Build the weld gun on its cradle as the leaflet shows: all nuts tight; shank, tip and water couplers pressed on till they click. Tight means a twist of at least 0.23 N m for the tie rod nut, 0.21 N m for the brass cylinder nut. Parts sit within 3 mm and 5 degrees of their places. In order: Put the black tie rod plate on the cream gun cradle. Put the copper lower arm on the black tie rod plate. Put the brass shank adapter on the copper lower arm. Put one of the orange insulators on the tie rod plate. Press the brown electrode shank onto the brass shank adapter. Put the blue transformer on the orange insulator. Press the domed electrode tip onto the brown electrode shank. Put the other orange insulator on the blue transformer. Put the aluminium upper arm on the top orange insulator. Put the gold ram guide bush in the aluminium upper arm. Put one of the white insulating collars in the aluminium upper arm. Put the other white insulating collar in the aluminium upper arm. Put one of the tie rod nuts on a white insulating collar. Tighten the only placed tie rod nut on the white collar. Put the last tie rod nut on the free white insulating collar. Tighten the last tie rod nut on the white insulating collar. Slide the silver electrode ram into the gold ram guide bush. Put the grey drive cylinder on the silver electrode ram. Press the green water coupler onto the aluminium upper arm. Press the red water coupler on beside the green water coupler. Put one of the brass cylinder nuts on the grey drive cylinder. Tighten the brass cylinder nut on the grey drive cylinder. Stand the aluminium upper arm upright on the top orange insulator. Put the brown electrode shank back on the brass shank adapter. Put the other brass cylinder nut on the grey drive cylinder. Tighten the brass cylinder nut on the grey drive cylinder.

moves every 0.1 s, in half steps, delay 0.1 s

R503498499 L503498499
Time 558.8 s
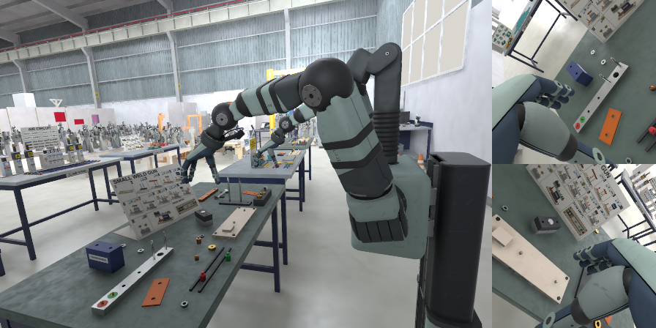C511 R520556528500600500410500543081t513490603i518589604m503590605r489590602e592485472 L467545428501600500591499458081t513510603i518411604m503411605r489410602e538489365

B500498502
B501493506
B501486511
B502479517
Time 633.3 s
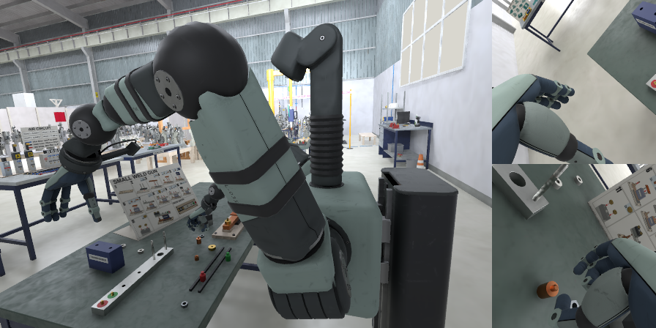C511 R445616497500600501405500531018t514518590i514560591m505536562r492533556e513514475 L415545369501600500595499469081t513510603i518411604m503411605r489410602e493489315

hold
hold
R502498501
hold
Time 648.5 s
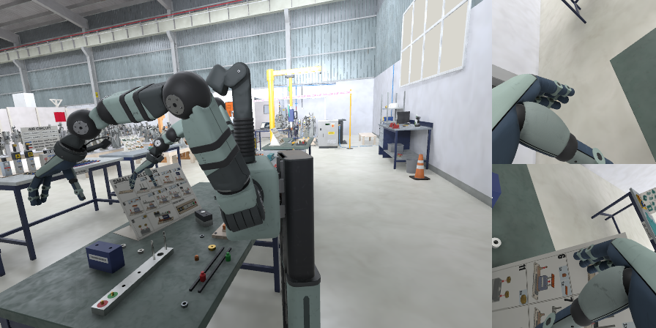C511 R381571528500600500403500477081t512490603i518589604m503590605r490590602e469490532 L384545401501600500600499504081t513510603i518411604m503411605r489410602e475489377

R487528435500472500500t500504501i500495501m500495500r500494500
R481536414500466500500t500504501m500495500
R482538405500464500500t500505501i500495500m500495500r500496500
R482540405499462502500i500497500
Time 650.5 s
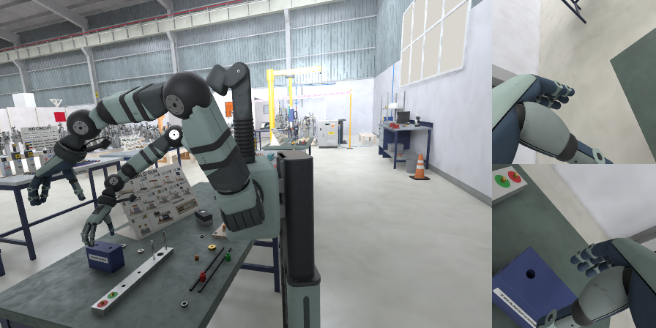C511 R366600461500600500462500407072t512497605i518581606m503582605r490583602e430517508 L383545401501600500600499504081t513510603i518411604m503411605r489410602e475489377

R502500505
hold
hold
hold
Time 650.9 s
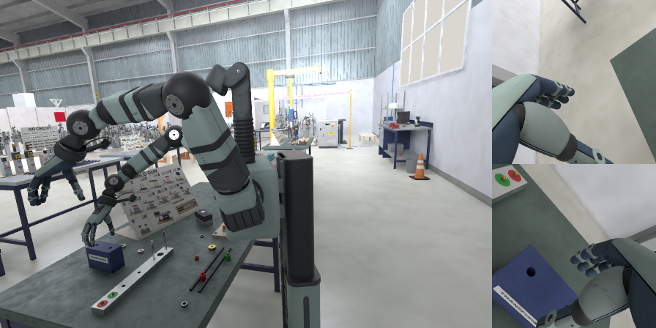C511 R366600462500600500462500407072t512497605i518581606m503582605r490583602e430517508 L383545401501600500600499504081t513510603i518411604m503411605r489410602e475489377

R504516500500502500500
R506534501
R506544501500502500500
R504546500
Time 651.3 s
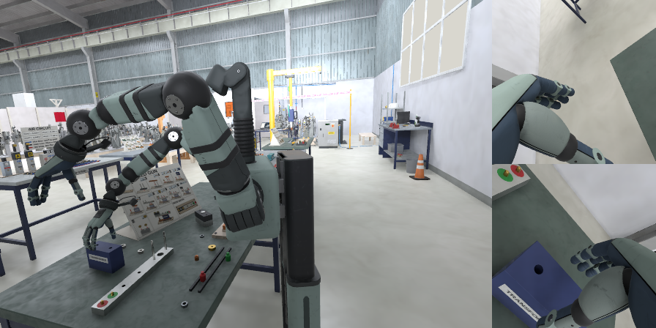C511 R366605462500600500461500408072t512497605i518581606m503582605r490583602e429518508 L383545401501600500600499504081t513510603i518411604m503411605r489410602e475489377

R504538500
R503524499i500499500m500498500r500498500
R502512501t500503500i500496500m500495500r500494500
R502504501
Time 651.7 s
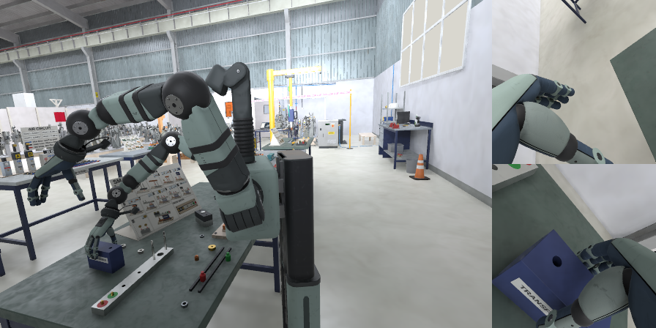C511 R366612462500600500461500408071t512497605i518580606m503581605r490581602e427523507 L383545401501600500600499504081t513510603i518411604m503411605r489410602e475489377

Rt500503500i500496500m500495500r500494500
Rt500503500i500496500m500495500r500494500
Ri500496500m500495500r500495500
Rt500502500i500496500m500495500r500495500
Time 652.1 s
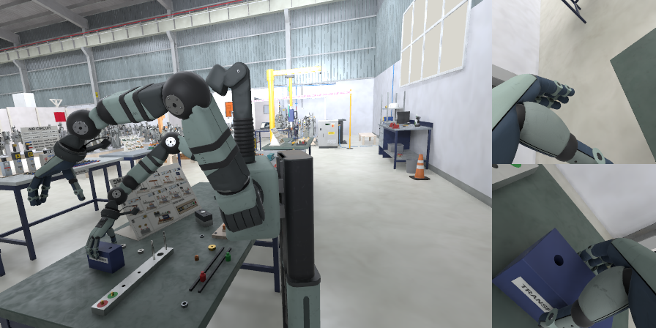C511 R366613462500600500461500408060t512501605i518575606m504574605r490573602e427523507 L383545401501600500600499504081t513510603i518411604m503411605r489410602e475489377

Rt500502500i500496500m500495500r500495500
Rt500502500i500496500m499500500r499500500
Rt500502500i500496500m500501500r500501500
Rt500502500i500501500
Rt500502500
